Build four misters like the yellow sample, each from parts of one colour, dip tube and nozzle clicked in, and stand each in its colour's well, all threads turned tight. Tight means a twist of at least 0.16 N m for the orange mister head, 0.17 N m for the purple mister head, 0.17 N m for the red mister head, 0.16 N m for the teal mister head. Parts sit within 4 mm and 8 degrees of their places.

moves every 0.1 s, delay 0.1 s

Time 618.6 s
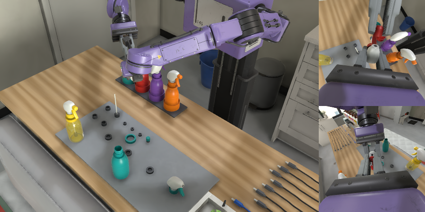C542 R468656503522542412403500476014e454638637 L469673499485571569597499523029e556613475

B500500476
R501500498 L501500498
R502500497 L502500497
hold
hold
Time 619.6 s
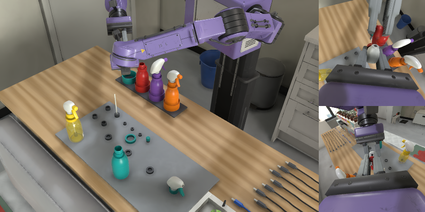C542 R464656508516541410402499482014e456638641 L465673505489571570599499517029e552613476

R501500492
R501501495498501500500
R500503497
R501504497
R501505495
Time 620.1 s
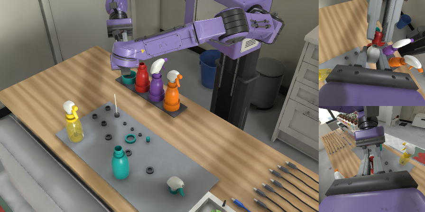C542 R464656505516538409402499483014e456639639 L465673505489571570599499517029e552613476

R501507494 L500497502
R501508493 L499495505
R501510492 L499492508
R502511492 L498490510
R502511492 L499490510
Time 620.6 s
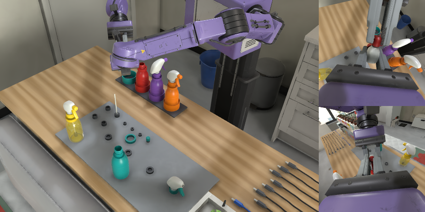C542 R465657504516538409402499483014e455639638 L465673505489571570598498518029e552613476

R502510493 L498491509
R501507496 L499494506
R500504498 L499498504
R500502500 L499499502
R500499502 L500501500
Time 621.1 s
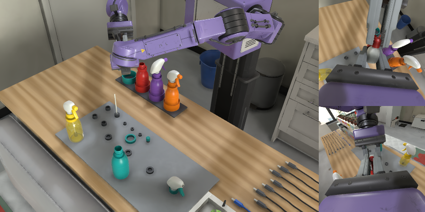C542 R465657504516538409402499483014e455639638 L465673505489571570599499517029e552613476

hold
hold
hold
R500498501500500500526
hold
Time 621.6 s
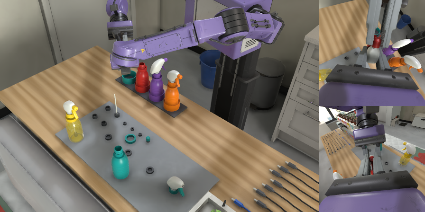C542 R465657504515539409402499483026e455639638 L465673505489571570599499517029e552613476

R500499501
hold
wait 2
R499492507
R498485514
R496485520500499500500
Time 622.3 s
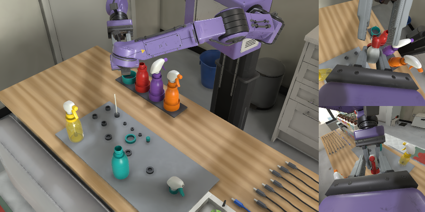C542 R464655507515539409401499483040e456638640 L465673505489571570599499517029e552613476

R495493523500498500500 L501499501
R491506533500497500500 L502497506497500500500
R488518544500495500500 L504495512493500499500
R489531554500493500500 L507491523488501498500
R493540558500492499536 L510488532484502497500
